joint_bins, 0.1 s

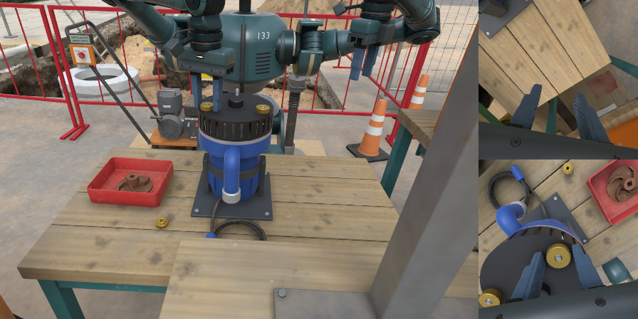R joints 129 18 -114 84 -53 85 79, 469 -67 1002, 0 0 -100, -39 -92 0, 38. L joints 129 63 -94 109 -62 112 -88, 362 294 1052, 0 -1 -100, -67 75 -1, 44. Torso joints 264. Base. Camera 1110 24 1260, -85 -2 -53, -4 100 3

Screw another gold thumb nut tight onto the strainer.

123 129 136 128 121 133 85 101 128 128 128 128 128 128 128 102 128 128 128 128
